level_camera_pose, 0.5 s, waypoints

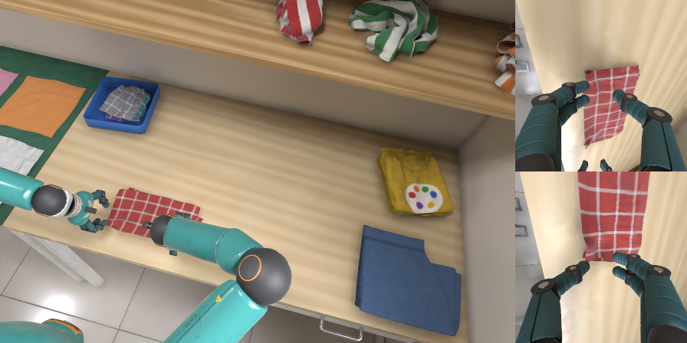R -166 986 401, -2 94 35, 18 -34 92, 33, tips 0 -25 145, 12 25 147, -12 24 147. L -400 984 459, 16 94 31, 20 -34 92, 33, tips 0 26 145, 12 -24 147, -12 -24 147. Base. Camera 1842, 5 84 53, 100 -6 0
R459747350498594535518466592033t500500500i500500500m500500500 L400746365516594531520466592033t500500500i500500500m500500500 B500500500

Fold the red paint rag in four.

R463740354494597522519479596036t500498500i500501500m500501500 L402740370512597519516479596037t500501500i500499500m500499500
